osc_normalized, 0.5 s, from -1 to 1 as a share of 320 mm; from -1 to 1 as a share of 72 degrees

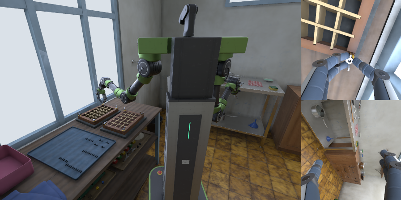R 432 -608 224, 65 -71 -28, 19 -21 96, 126, tips 0 -75 146, 12 74 147, -12 74 147. L 520 707 81, -1 0 -100, 34 94 -1, 7, tips 0 12 145, 12 -12 146, -12 -12 146. Base. Camera -904 222 721, 92 0 -40, -1 -100 -1

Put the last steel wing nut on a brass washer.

[0.000, 0.000, 0.000, 0.000, 0.000, 0.000, -1.00, 0.000, 0.000, 0.000, 0.000, 0.000, 0.000, 0.000, 0.000, 0.000, 0.000, 0.002, -0.014, 0.000, 0.000, 0.000, 0.84, 0.000, 0.021, 0.006, 0.000, -0.016, 0.005, 0.000, -0.020, 0.004, 0.000, 0.000, 0.000]
